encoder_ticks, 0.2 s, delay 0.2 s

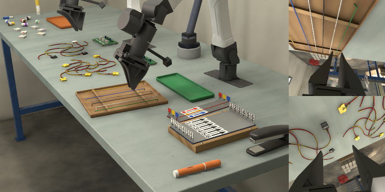R joints -13 -1 107 59 75 3, 353 -321 941, 32 19 -93, 20 95 26, 75. L joints 0 12 106 31 85 -9, 468 296 891, 52 -8 -85, 17 99 1, 20. Camera 1158 1429 1406, -50 -78 -38, -83 55 -3
1902,2032,3261,2715,2906,2082,75,2042,2180,3257,2397,3016,1944,20

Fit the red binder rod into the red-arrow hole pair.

1902,2032,3261,2715,2906,2082,75,1940,2073,3385,2397,2975,1874,20
